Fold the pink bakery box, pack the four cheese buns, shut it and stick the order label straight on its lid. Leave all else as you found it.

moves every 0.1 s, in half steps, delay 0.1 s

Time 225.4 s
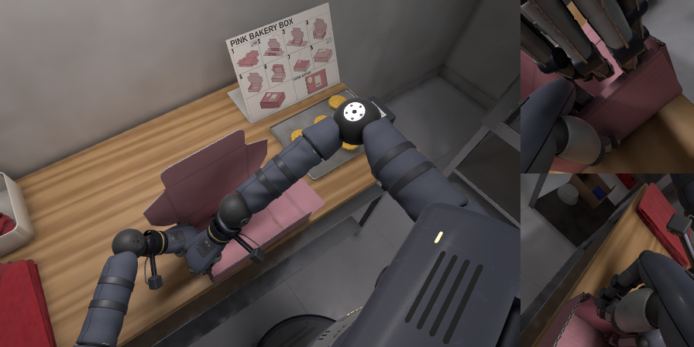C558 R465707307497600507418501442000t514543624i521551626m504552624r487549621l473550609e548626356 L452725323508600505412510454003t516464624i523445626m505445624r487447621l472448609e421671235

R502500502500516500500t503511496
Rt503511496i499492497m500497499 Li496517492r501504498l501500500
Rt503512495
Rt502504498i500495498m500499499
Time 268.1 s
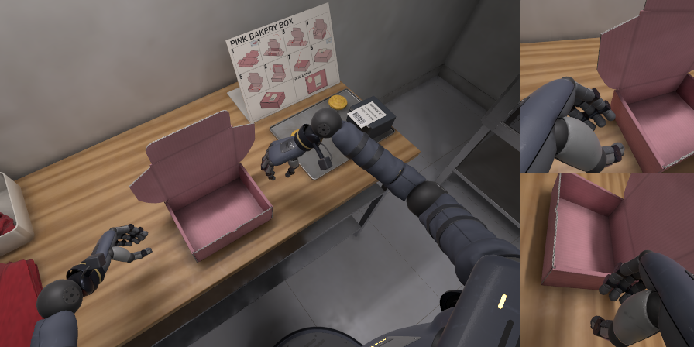C558 R513700372499600500400499492029t515525624i521568626m504568625r488569621l473571609e600677338 L426692318564571531544500410029t515475624i521431625m504431625r488431622l473429610e422660203

hold
hold
hold
R535478479502514504500t500492500i500509500m500509500r500508500l500508500 L516490484501512518500
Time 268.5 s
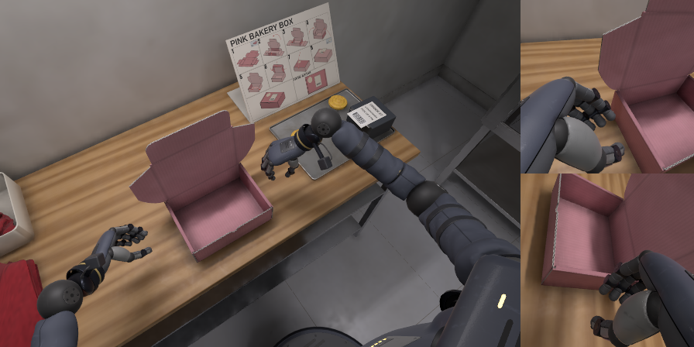C558 R513700372499600500400499492029t515525624i521568626m504568625r488569621l473571609e600677338 L426692318563571531544500410029t515475624i521431625m504431625r488431622l473429610e422660203

R569454458502530510500t500483500i500517500m500515500r500516500l500517500 L533482467501522536500
R590444445502536512500t500476500i500524500m501521501r500523500l499523498 L543474459501526542500
R590444443502536512500t500479500i500520500m501518501r500519500l500518497 L545474459501528544500
R584446446500534512500m500514500r500512500l500510497 L541480461501528542500
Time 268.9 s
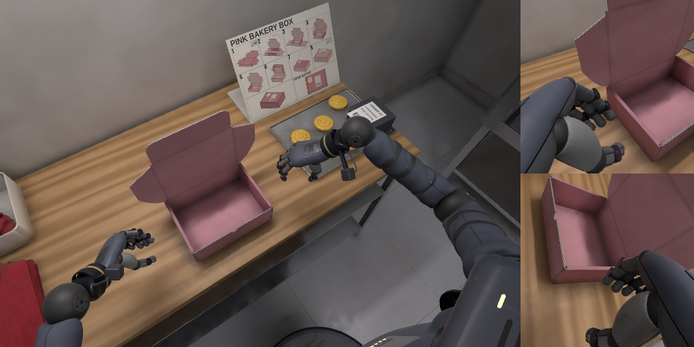C558 R527690363493600502401492513066t515507625i521588626m504586626r488588622l472591608e616678333 L433688311548585523528510405029t515475624i521431625m504431625r488431622l473429610e421656198

R573450452500532512500m500507499 L539482463499528542500
R545468469500520506500r500502500 L539482461499528542500
R516488488 L541480461501526542500
L541482461501526542500
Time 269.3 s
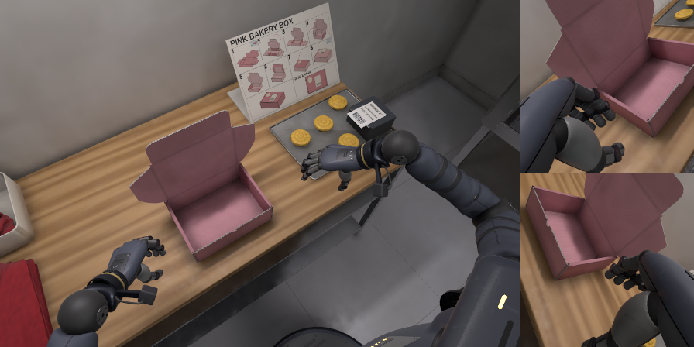C558 R540681355486599505406486531084t515497624i521596626m504596625r488596622l472597606e636675325 L441684302519597515501515401029t515475624i521431625m504431625r488431622l473429610e420649192

L537484465501526538500
L525490479499516524500
hold
hold
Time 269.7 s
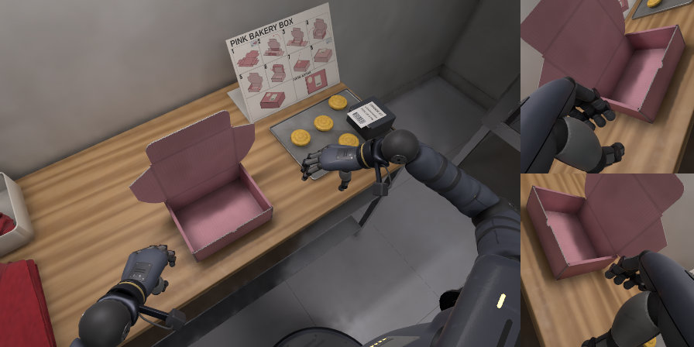C558 R540682355487599504406486531084t515498624i521596626m504596625r488596622l472597606e635675325 L446682297501599514487514402029t515475624i521431625m504431625r488431622l473429610e420646190

L498500500
B500500501
B504500509
B512500525
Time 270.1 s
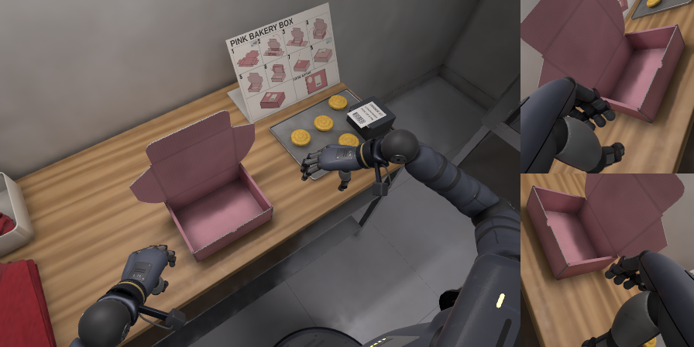C558 R538681355487599504406486530084t515498624i521596626m504596625r488596622l472597606e634675326 L445682296502599514487514402029t515475624i521431625m504431625r488431622l473429610e420646189

B520501542
R492504504 L494504502 B526501556
B530502563
B532502566
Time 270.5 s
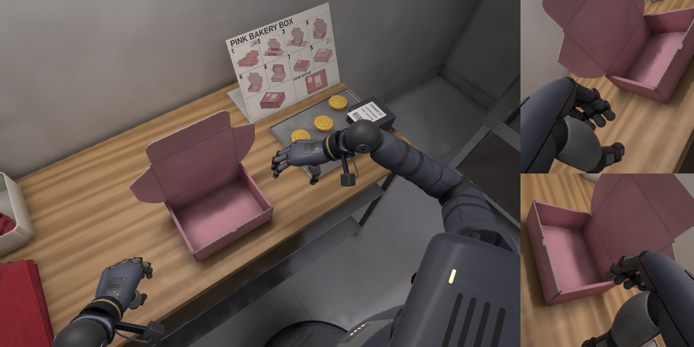C558 R517682359486599502403486517084t515497624i521596626m504596625r488596622l472597606e619675340 L432682289500599514500514401029t515475624i521431625m504431625r488431622l473429610e421646181

R500498498 L500500498 B531502564
B527501556
B521501544
B514501529
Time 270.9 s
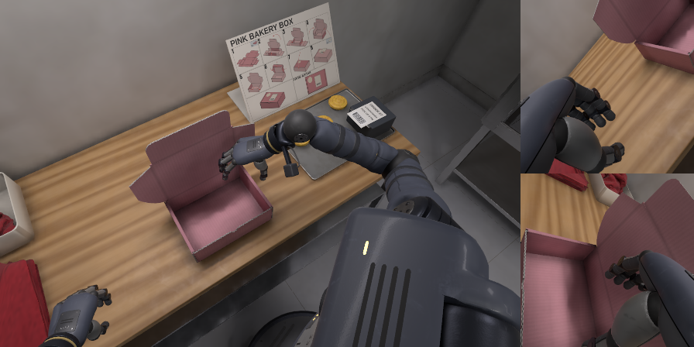C558 R482682360486599500401486498084t515498624i521596626m504596625r488596622l472597606e583675363 L413682274498599514519514403029t515475624i521431625m504431625r488431622l473429610e425646164

R506498498 B506500513
R508498500 L506496502
hold
hold
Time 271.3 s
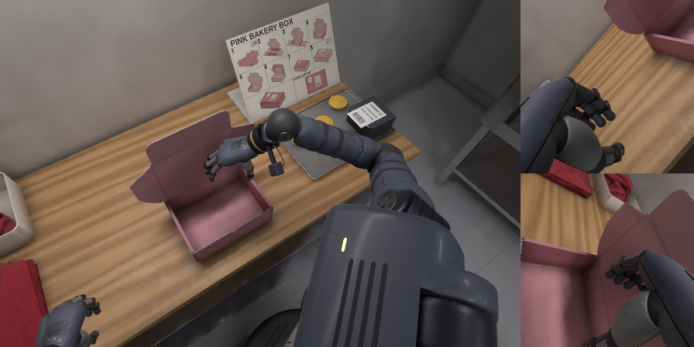C558 R480682359486599500401486496084t515498624i521596626m504596625r488596622l472597606e580675365 L412682272497599514522514403029t515475624i521431625m504431625r488431622l473429610e425646163

L498502500
hold
hold
hold
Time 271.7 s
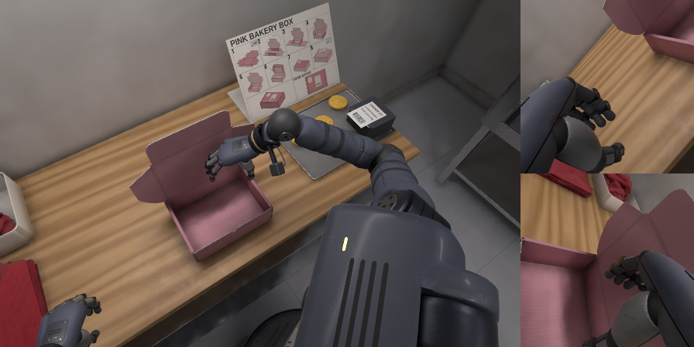C558 R479682359486599500401486496084t515498624i521596626m504596625r488596622l472597606e580675365 L412682272497599514522514403029t515475624i521431625m504431625r488431622l473429610e425646163

R529506533500500498500 L509506530502498486500
R554514568500500496500 L514512560505494470500
R566520584500500496500 L516514574505492466500
R566520582500500496500e560474488 L516514574505492466500
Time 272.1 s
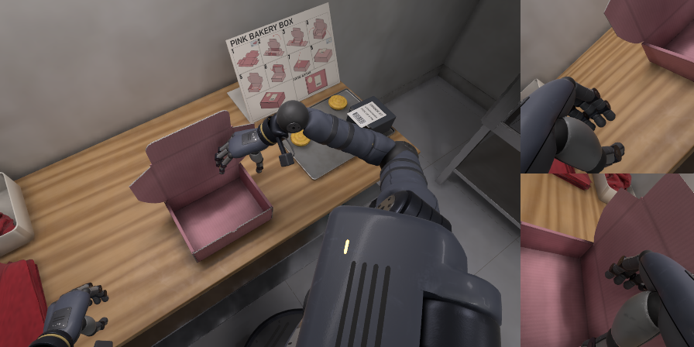C558 R489684371488599500401488496084t515498624i521596626m504596625r488596622l472597606e591670364 L415684283514598516527512405029t515475624i521431625m504431625r488431622l473429610e421653173

R566518578500500494500e548480487 L516514572507492466500
R566516578500500494500 L516514568507492466500
R566516578500502494500 L516516568507492466500
R564520580500502494500 L518518571507492466500
